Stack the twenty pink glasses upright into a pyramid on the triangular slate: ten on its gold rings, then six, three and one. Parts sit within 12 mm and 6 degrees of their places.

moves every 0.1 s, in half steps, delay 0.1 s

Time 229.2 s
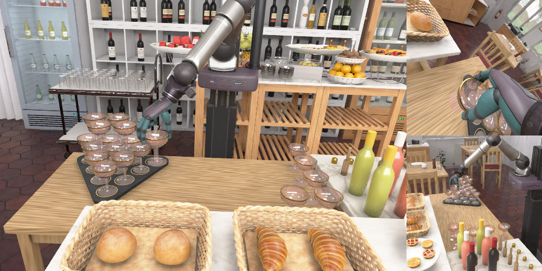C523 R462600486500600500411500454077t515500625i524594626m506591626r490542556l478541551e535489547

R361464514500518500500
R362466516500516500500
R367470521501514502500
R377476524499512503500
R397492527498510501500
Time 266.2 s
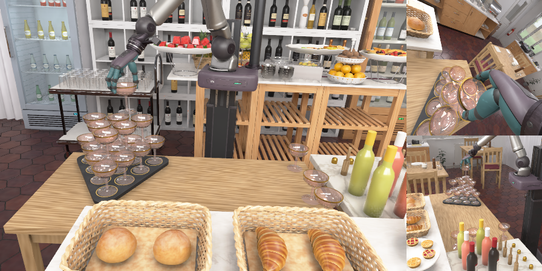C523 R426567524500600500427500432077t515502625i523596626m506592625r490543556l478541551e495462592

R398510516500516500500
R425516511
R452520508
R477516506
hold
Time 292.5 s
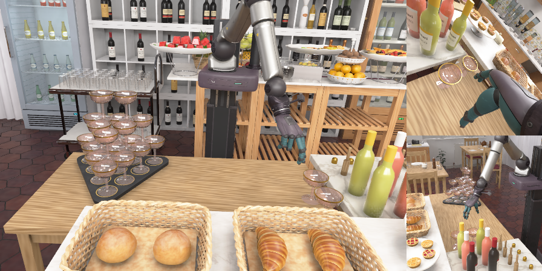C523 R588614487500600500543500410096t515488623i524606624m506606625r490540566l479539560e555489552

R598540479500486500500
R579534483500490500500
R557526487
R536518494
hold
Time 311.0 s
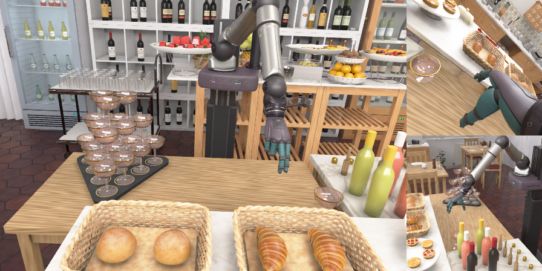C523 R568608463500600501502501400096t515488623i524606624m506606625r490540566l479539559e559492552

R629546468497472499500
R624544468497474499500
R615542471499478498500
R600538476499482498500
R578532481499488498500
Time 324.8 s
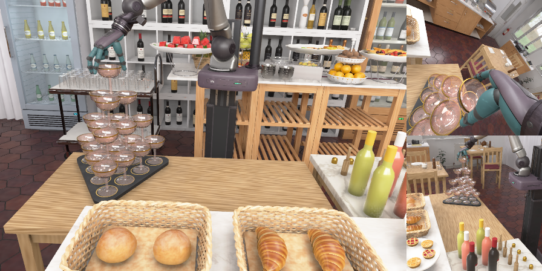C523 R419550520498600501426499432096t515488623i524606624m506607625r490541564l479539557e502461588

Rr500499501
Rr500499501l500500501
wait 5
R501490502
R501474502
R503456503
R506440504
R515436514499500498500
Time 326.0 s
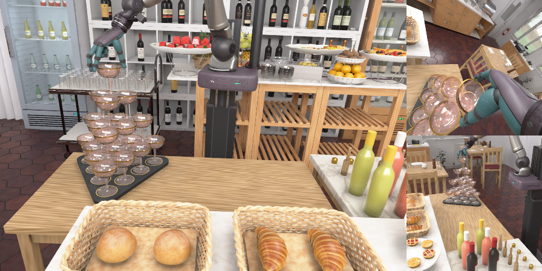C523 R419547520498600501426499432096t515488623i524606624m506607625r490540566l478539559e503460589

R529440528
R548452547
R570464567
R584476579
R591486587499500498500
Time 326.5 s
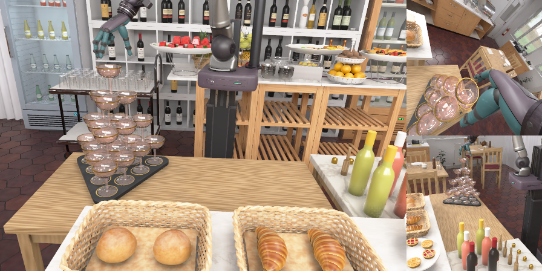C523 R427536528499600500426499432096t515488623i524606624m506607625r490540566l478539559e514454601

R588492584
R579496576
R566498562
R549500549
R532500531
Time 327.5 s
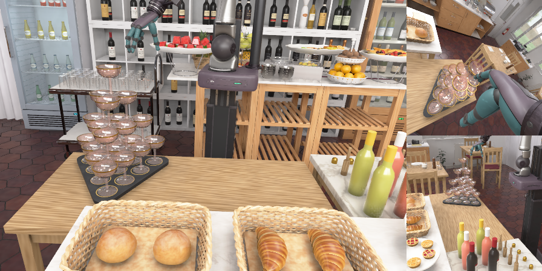C523 R447535545500600500426500432096t515488623i524606624m506607625r490540566l478539559e528452620

hold
hold
R498500501
hold
hold
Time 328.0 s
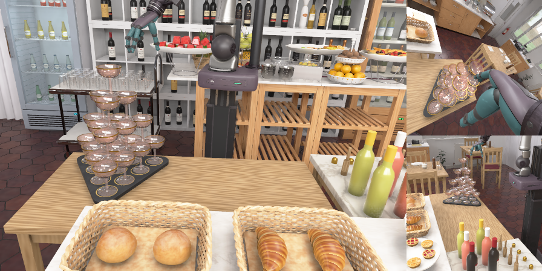C523 R447535545500600500426500432096t515488623i524606624m506607625r490540566l478539559e528452620

hold
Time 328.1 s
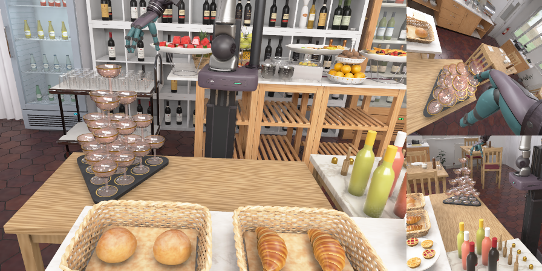C523 R447535545500600500426500432096t515488623i524606624m506607625r490540566l478539559e528452620

hold
hold
hold
hold
hold
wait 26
done
